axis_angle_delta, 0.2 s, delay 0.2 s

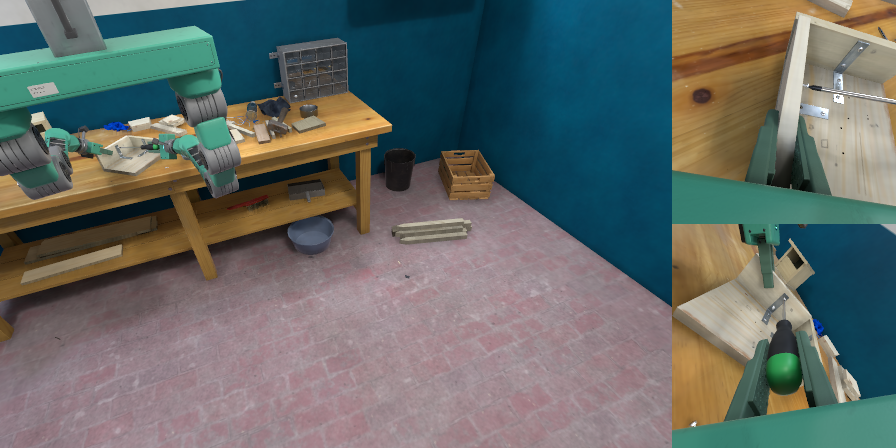R 613 -51 896, 76 63 -14, 39 -28 88, 27. L 750 118 860, 50 -58 -64, -76 -65 0, 14. Base. Camera -1108 -61 1604, 68 -37 -64, -51 -86 -5

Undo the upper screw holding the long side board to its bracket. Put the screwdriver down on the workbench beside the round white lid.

right position: -0.1 0.0 -0.1; rotation: 0.77 0.63 -0.12 54.2; gripper: 0.1
left position: -0.3 -0.1 -0.6; rotation: -0.16 0.70 -0.70 0.7; gripper: 0.0
